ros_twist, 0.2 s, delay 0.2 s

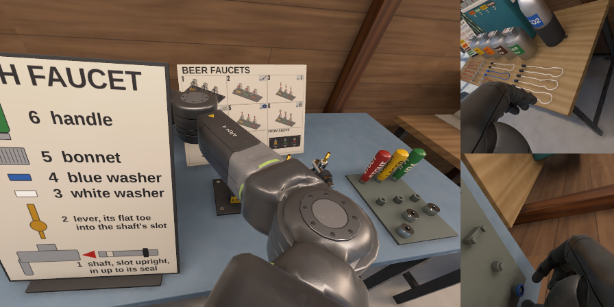R 781 -353 44, 37 -40 -84, 80 59 7, 12, tips 15 27 124, 15 66 125, 6 43 74, -10 41 66, -21 39 60. L 342 270 270, 0 0 -100, -100 0 0, 96, tips 15 12 123, 21 -106 124, 4 -106 125, -13 -107 122, -28 -104 102. Base. Head -59 39. Camera 86 -73 466, 33 -67 -67, -85 -51 9

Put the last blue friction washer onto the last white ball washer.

right_twist: {linear: {x: -0.001, y: -0.002, z: -0.021}, angular: {x: 0.00, y: 0.00, z: 0.00}}
right_gripper: {position: 0.012}
right_thumb: {thumb_x: 0.000, thumb_y: 0.000, thumb_z: 0.000}
right_index: {index_x: 0.000, index_y: 0.000, index_z: 0.000}
right_middle: {middle_x: 0.000, middle_y: 0.000, middle_z: 0.000}
right_ring: {ring_x: 0.000, ring_y: 0.000, ring_z: 0.000}
right_little: {little_x: 0.000, little_y: 0.000, little_z: 0.000}
left_twist: {linear: {x: 0.000, y: 0.000, z: 0.000}, angular: {x: 0.00, y: 0.00, z: 0.00}}
left_gripper: {position: 0.096}
left_thumb: {thumb_x: 0.000, thumb_y: 0.000, thumb_z: 0.000}
left_index: {index_x: 0.000, index_y: 0.000, index_z: 0.000}
left_middle: {middle_x: 0.000, middle_y: 0.000, middle_z: 0.000}
left_ring: {ring_x: 0.000, ring_y: 0.000, ring_z: 0.000}
left_little: {little_x: 0.000, little_y: 0.000, little_z: 0.000}
cmd_vel: {linear: {x: 0.000, y: 0.000}, angular: {z: 0.00}}
head: {pan: 0.00, tilt: 0.00}
